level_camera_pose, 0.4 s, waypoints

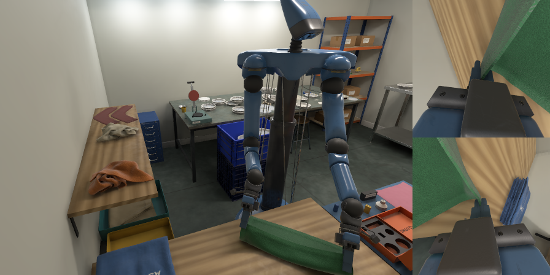R 151 789 731, -31 68 -67, -29 -73 -61, 3. L 505 810 542, -31 68 -67, 28 73 62, 7. Base. Camera 1676, -1 44 90, 100 2 0
R538697433469568433471427439003 L626702385469568433528573562007 B500500500

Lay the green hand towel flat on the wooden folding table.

R549702452467562429474422444000 L638705401467562429526578557006
